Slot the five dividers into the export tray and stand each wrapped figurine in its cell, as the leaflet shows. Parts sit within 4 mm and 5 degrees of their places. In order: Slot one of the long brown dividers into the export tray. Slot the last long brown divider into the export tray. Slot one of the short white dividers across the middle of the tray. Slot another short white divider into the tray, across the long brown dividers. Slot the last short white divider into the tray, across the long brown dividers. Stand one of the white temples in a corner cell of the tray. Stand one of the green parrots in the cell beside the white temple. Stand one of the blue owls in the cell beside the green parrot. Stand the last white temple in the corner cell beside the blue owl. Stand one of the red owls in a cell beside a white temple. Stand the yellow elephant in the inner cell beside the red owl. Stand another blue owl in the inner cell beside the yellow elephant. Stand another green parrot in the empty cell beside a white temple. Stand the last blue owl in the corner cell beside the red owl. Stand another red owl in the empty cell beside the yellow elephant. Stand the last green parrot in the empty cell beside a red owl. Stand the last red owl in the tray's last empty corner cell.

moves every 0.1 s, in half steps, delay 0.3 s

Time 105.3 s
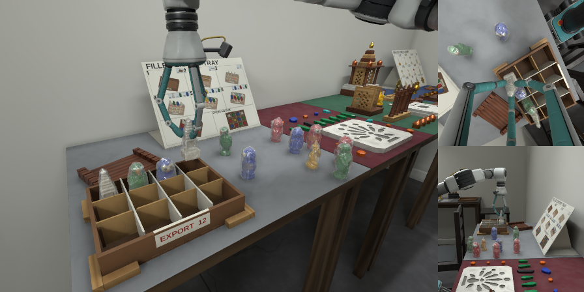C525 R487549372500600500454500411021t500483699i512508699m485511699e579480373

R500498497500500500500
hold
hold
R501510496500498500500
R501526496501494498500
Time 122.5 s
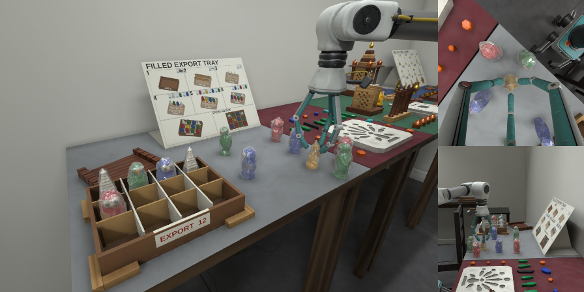C525 R570567393500600500428500431038t500474700i522513699m478512700e658500370

hold
Rt500504500i498499500m503499500
Rt500506500i496498500m505497500
Rt500506500i496498500
Rt500506500i496498500m504497500
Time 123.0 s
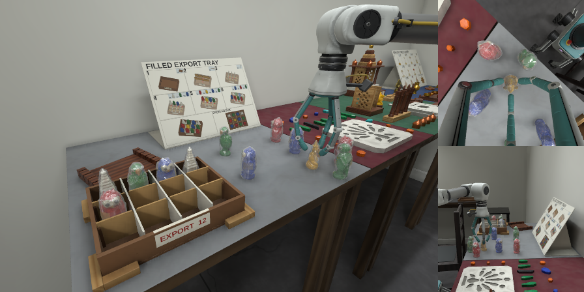C525 R570568394500600500428500431038t500475700i522513699m478513700e659500370

Rt500506500i496498500m505497500
Rt500506500i496498500
Rt500506500i496498500m505497500
Rt500502499i500499500m502499499
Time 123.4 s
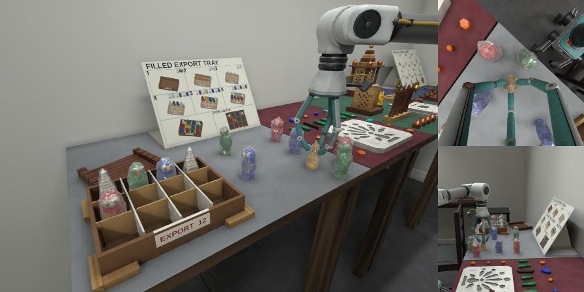C525 R570568394500600500428500431025t500482700i517510699m483509700e659500370

Rt500506498i494496498m507496497
Rt500509496i489493496m512492495
R500494497t500512495i485492494m515490494
R498480496t500511496i486493495
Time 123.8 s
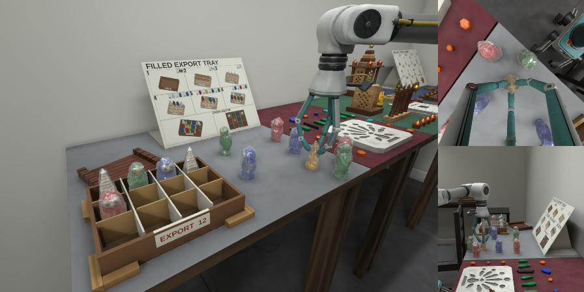C525 R570568394499600500428500431021t500485700i516509700m485509700e659500370

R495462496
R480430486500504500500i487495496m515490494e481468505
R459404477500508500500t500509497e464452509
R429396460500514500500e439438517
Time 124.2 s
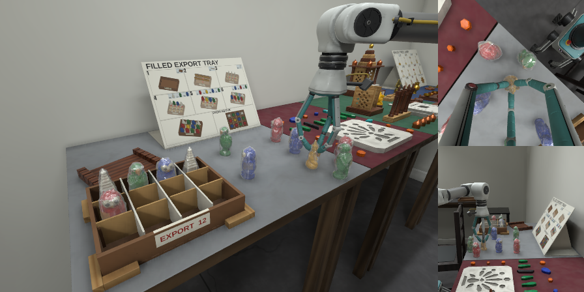C525 R570565393500600500428500431017t500488699i514507699m486509699e659500370

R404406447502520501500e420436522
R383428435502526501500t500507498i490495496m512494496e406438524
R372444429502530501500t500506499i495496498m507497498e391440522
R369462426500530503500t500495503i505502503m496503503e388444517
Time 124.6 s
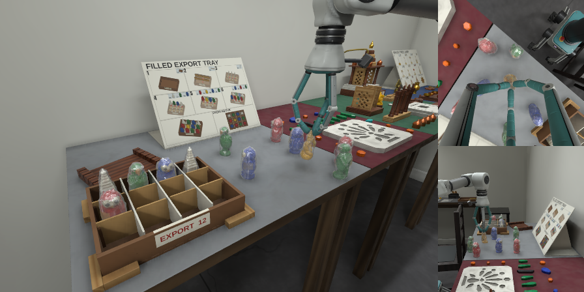C525 R562552390499600500424500435000t500494697i505504696m495502696e654493372

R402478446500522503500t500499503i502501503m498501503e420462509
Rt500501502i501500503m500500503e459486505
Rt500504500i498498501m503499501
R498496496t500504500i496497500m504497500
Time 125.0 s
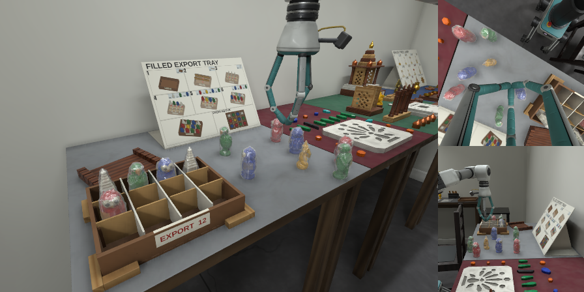C525 R539543378499600502414500449005t500492699i508505699m493504699e631480376

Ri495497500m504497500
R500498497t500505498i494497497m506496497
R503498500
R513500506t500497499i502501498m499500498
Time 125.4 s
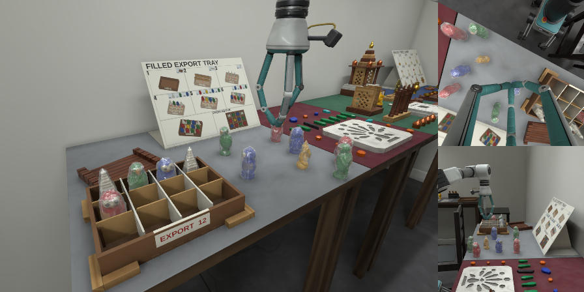C525 R537543377498600501413499451000t500495700i506504700m494504700e630480376

R532504518500498500500t500485500i511506500m488506500
R560510537498492499500t500480500i516509500m483509500
R583514553500486497500i514508501
R599520563500482497500m493504500e584542486
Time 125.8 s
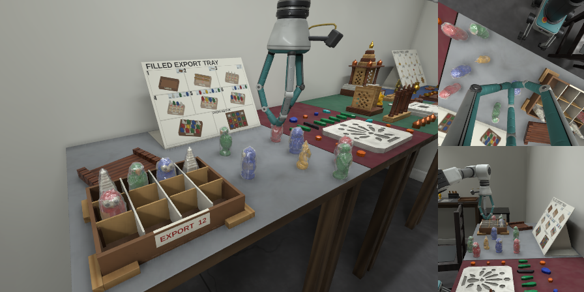C525 R539543377498600501413499451002t500493699i507504699m494504699e631480376

R599524563500482497500t500498500
R586530553500486497500
R565532540500490497500
R538532523
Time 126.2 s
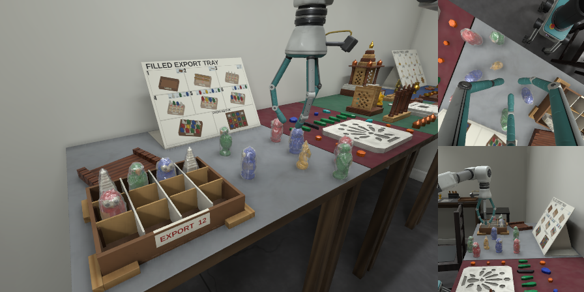C525 R552546386499600501417499444038t500475699i522513700m478512699e641486375

R516526508
R503516500
hold
R500502497
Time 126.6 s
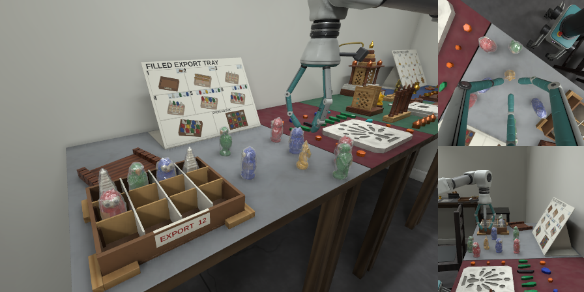C525 R563552393500600500420499440039t500474699i522513700m478513699e651492373

hold
hold
hold
R500514497500502500500
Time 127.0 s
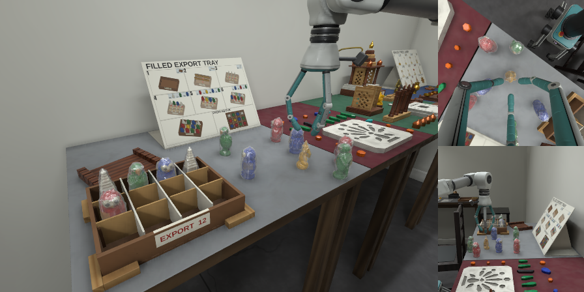C525 R563553393500600500420500440039t500474699i522513700m478513699e651493373

R503532497500504500500
R503556497500506500500
R501568498500506500500e509526502
R500564497e507520501
R500548497
